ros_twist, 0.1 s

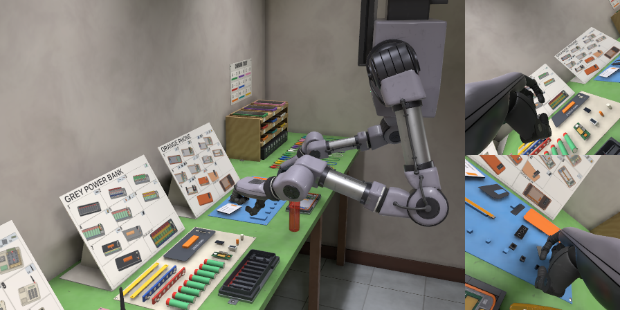R 377 -451 20, 0 0 -100, 97 -25 0, 4, tips 15 33 108, 22 60 110, 5 44 74, -11 40 66, -27 38 59. L 428 230 203, 45 -21 -87, -79 36 -50, 10, tips 16 -29 108, 22 -64 110, 5 -43 74, -11 -40 66, -27 -37 59. Base. Camera 144 1484 758, 23 -93 -30, -97 -23 -2

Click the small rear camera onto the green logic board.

right_twist: {linear: {x: -0.005, y: -0.007, z: -0.036}, angular: {x: 0.01, y: 0.02, z: 0.05}}
right_gripper: {position: 0.004}
right_thumb: {thumb_x: 0.000, thumb_y: 0.000, thumb_z: 0.000}
right_index: {index_x: 0.000, index_y: 0.000, index_z: 0.000}
right_middle: {middle_x: 0.000, middle_y: 0.000, middle_z: 0.000}
right_ring: {ring_x: 0.000, ring_y: 0.000, ring_z: 0.000}
right_little: {little_x: 0.000, little_y: 0.000, little_z: 0.000}
left_twist: {linear: {x: 0.000, y: 0.000, z: 0.000}, angular: {x: 0.00, y: 0.00, z: 0.00}}
left_gripper: {position: 0.011}
left_thumb: {thumb_x: 0.000, thumb_y: 0.000, thumb_z: 0.000}
left_index: {index_x: 0.000, index_y: 0.000, index_z: 0.000}
left_middle: {middle_x: 0.000, middle_y: 0.000, middle_z: 0.000}
left_ring: {ring_x: 0.000, ring_y: 0.000, ring_z: 0.000}
left_little: {little_x: 0.000, little_y: 0.000, little_z: 0.000}
cmd_vel: {linear: {x: 0.000, y: 0.000}, angular: {z: 0.00}}
